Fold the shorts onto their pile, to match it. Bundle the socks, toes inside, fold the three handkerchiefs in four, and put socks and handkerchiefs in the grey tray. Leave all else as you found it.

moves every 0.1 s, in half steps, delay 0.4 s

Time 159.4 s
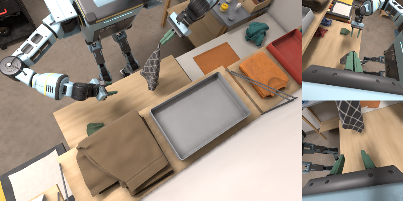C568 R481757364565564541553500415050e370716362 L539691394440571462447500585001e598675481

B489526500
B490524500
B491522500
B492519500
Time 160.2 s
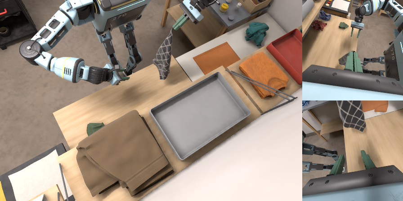C568 R496757386565564540553500415050e386716385 L554691416440571463447500585001e614675503

B499504500
hold
hold
hold
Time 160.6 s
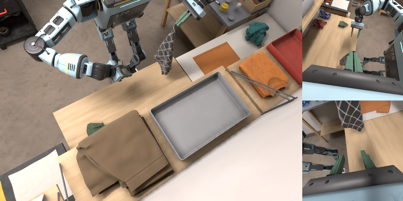C568 R499757391565564540553500415050e389716390 L557691421440571463447500585001e618675509

hold
hold
hold
hold
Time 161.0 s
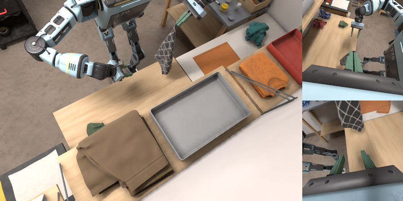C568 R500757391565564541553500415050e390716391 L557691421440571463447500585001e618675510

hold
hold
hold
hold
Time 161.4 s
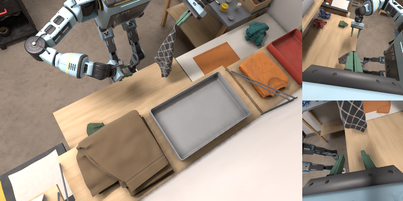C568 R500757391565564540553500415050e390716391 L557691421440571463447500585001e618675510

hold
hold
hold
hold
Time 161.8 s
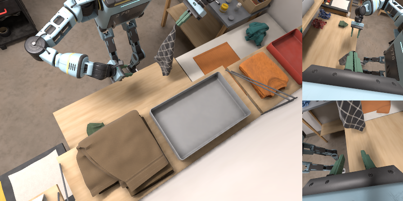C568 R500757391565564540553500415050e390716391 L557691421440571463447500585001e618675510

hold
hold
hold
hold
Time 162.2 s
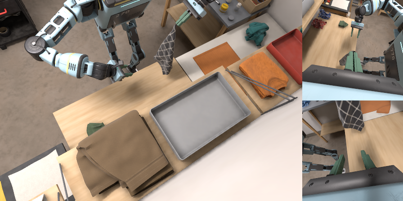C568 R500757391565564540553500415050e390716391 L557691421440571463447500585001e618675510

hold
hold
hold
hold
